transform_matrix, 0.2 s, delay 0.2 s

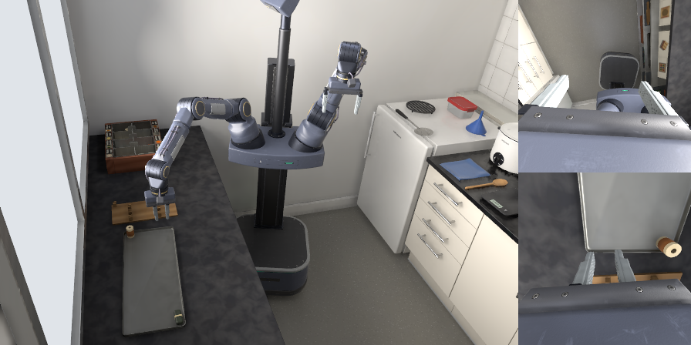R 601 -460 92, 0 0 -100, 33 -94 0, 31. L 428 209 516, 0 0 -100, 0 -100 0, 110. Base. Camera 1976 -99 1248, -83 1 -56, -2 100 5
right matrix: 0.943 0.334 0.000 0.601 0.334 -0.943 0.002 -0.460 0.001 -0.002 -1.000 0.092; gripper: 0.031
left matrix: 1.000 0.000 -0.002 0.428 0.000 -1.000 0.000 0.209 -0.002 0.000 -1.000 0.516; gripper: 0.110
base: 0.000 0.000 0.000

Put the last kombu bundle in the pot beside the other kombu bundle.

right matrix: 0.943 0.333 0.001 0.600 0.333 -0.943 0.002 -0.460 0.002 -0.001 -1.000 0.093
left matrix: 1.000 0.000 -0.002 0.427 0.000 -1.000 0.000 0.208 -0.002 0.000 -1.000 0.517
base: 0.018 0.006 0.000
